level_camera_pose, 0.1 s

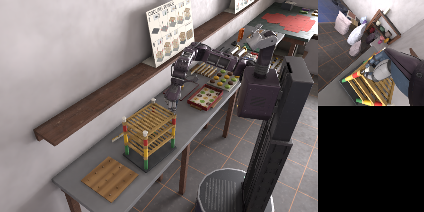R 79 818 1038, 0 100 0, -44 0 -90, 10, tips 12 26 104, 20 47 105, 5 50 105, -9 36 47, -18 35 43. Base. Camera 1090, 0 61 79, 100 -1 0
R520704509500600500456500410010t500500500i500500500m500500500r500500500l500500500 B500500500

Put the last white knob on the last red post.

R520704509500600500456500410000t500512496i499496499m500491496
